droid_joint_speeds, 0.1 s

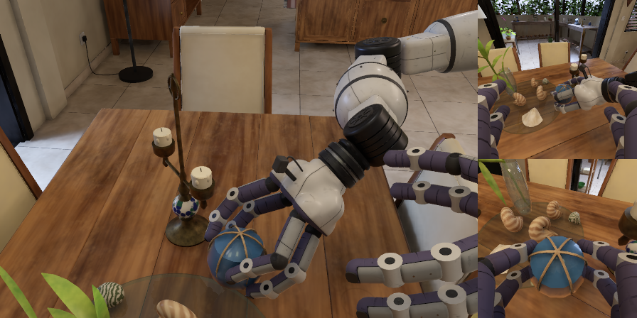R joints 82 -7 -81 74 -147 67 -28, 886 310 102, 73 34 -59, 42 -91 0, 77, tips 30 -51 233, 29 51 234, -29 60 234, -29 -60 234. L joints 25 54 12 137 -115 75 -72, 677 432 312, 86 -37 -35, -40 -92 -1, 202, tips 29 117 235, 29 -117 234, -29 -117 234, -29 117 234. Torso joints 491. Camera 861 841 707, 2 -81 -58, -100 -3 0

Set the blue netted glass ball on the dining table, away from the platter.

[-0.01, 0.34, 0.01, 0.52, 0.00, 0.16, 0.10, 0.69, 0.000, 0.000, 0.000, 0.000, 0.000, 0.000, 0.000, 0.000, 0.000, 0.000, 0.000, 0.000, 0.04, 0.01, -0.04, 0.01, -0.02, 0.01, 0.03, 0.00, 0.000, 0.000, 0.000, 0.000, 0.000, 0.000, 0.000, 0.000, 0.000, 0.000, 0.000, 0.000, 0.000]
